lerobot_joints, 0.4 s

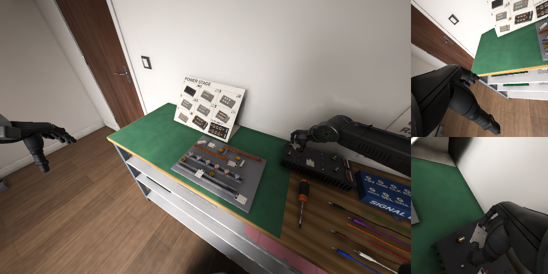R joints 94 82 -102 96 70 -49 34, 529 -474 102, 0 0 -100, 98 -19 0, 24, tips 13 14 91, 14 63 92, 5 38 53, -8 35 47, -18 35 43. L joints 150 85 -124 127 85 -80 42, 425 331 282, 0 0 -100, -100 0 0, 81, tips 13 10 103, 18 -89 104, 3 -90 105, -11 -90 102, -24 -88 86. Torso joints 715. Base. Camera 136 -11 543, 75 -10 -65, -13 -99 0
{"right_j1.pos": 94.1, "right_j2.pos": 81.7, "right_j3.pos": -102.5, "right_j4.pos": 95.9, "right_j5.pos": 70.0, "right_j6.pos": -48.8, "right_j7.pos": 33.8, "right_grip.pos": 29, "right_thumb_x.pos": 13.5, "right_thumb_y.pos": 14.0, "right_thumb_z.pos": 91.0, "right_index_x.pos": 14.0, "right_index_y.pos": 63.1, "right_index_z.pos": 91.8, "right_middle_x.pos": 5.4, "right_middle_y.pos": 37.7, "right_middle_z.pos": 52.8, "right_ring_x.pos": -8.1, "right_ring_y.pos": 35.3, "right_ring_z.pos": 47.4, "right_little_x.pos": -18.2, "right_little_y.pos": 34.5, "right_little_z.pos": 43.0, "left_j1.pos": 150.3, "left_j2.pos": 84.9, "left_j3.pos": -123.7, "left_j4.pos": 127.0, "left_j5.pos": 85.3, "left_j6.pos": -80.5, "left_j7.pos": 41.8, "left_grip.pos": 100, "left_thumb_x.pos": 12.6, "left_thumb_y.pos": 10.4, "left_thumb_z.pos": 103.3, "left_index_x.pos": 17.7, "left_index_y.pos": -89.0, "left_index_z.pos": 104.3, "left_middle_x.pos": 3.3, "left_middle_y.pos": -89.5, "left_middle_z.pos": 105.3, "left_ring_x.pos": -10.5, "left_ring_y.pos": -90.1, "left_ring_z.pos": 102.1, "left_little_x.pos": -23.7, "left_little_y.pos": -87.9, "left_little_z.pos": 85.7, "t1.pos": 715.3, "forward.pos": 0.0, "left.pos": 0.0, "turn_left.pos": 0.0}

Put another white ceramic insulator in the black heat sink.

{"right_j1.pos": 94.7, "right_j2.pos": 76.8, "right_j3.pos": -104.1, "right_j4.pos": 86.9, "right_j5.pos": 62.6, "right_j6.pos": -54.0, "right_j7.pos": 52.0, "right_grip.pos": 11, "right_thumb_x.pos": 13.5, "right_thumb_y.pos": 20.1, "right_thumb_z.pos": 89.6, "right_index_x.pos": 14.8, "right_index_y.pos": 56.5, "right_index_z.pos": 90.0, "right_middle_x.pos": 5.4, "right_middle_y.pos": 37.7, "right_middle_z.pos": 52.8, "right_ring_x.pos": -8.1, "right_ring_y.pos": 35.4, "right_ring_z.pos": 47.2, "right_little_x.pos": -17.7, "right_little_y.pos": 33.8, "right_little_z.pos": 43.5, "left_j1.pos": 150.4, "left_j2.pos": 84.9, "left_j3.pos": -123.7, "left_j4.pos": 126.9, "left_j5.pos": 85.4, "left_j6.pos": -80.5, "left_j7.pos": 41.8, "left_grip.pos": 100, "left_thumb_x.pos": 12.6, "left_thumb_y.pos": 10.4, "left_thumb_z.pos": 103.3, "left_index_x.pos": 17.7, "left_index_y.pos": -89.0, "left_index_z.pos": 104.3, "left_middle_x.pos": 3.3, "left_middle_y.pos": -89.5, "left_middle_z.pos": 105.3, "left_ring_x.pos": -10.5, "left_ring_y.pos": -90.1, "left_ring_z.pos": 102.1, "left_little_x.pos": -23.7, "left_little_y.pos": -87.9, "left_little_z.pos": 85.7, "t1.pos": 714.9, "forward.pos": 0.1, "left.pos": -0.2, "turn_left.pos": 0.0}
